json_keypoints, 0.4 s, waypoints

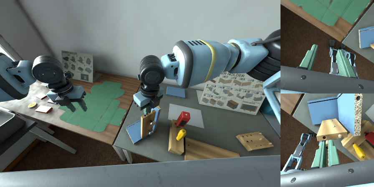R 373 -50 1065, 1 0 -100, 54 -84 0, 6. L 407 272 1058, 0 1 -100, 0 -100 -1, 44. Base. Head -3 45. Camera 128 -4 1420, 71 -4 -70, -5 -100 0
{"right": {"points": [371.9, -49.9, 1185.0, 366.0, -38.7, 1065.0, 380.2, -60.8, 1065.1]}, "left": {"points": [407.1, 271.3, 1178.3, 406.7, 240.0, 1058.1, 406.4, 303.9, 1058.5]}, "base": [0.0, 0.0, 0.000], "head": [-0.052, 0.778]}

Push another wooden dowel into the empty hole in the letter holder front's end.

{"right": {"points": [372.7, -49.2, 1183.0, 368.4, -40.6, 1063.0, 379.2, -57.4, 1063.1]}, "left": {"points": [406.7, 271.1, 1178.3, 406.5, 239.9, 1058.1, 406.3, 303.8, 1058.5]}, "base": [0.1, 0.1, 0.000]}
